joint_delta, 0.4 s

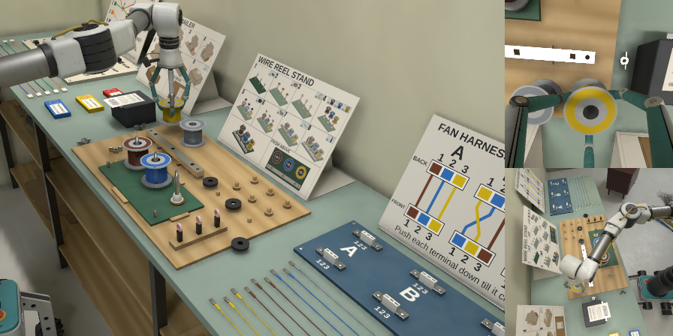R joints 104 -6 -96 56 100 -88 -15, 689 141 85, 1 0 -100, 23 97 0, 49, tips 0 -30 198, 28 16 199, -27 16 199. Torso joints 269. Base. Camera 296 -1312 747, 37 78 -50, 91 -40 5

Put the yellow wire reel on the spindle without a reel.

R568656509697540473541485t500515497i474485491m525486492 T499 B500500500
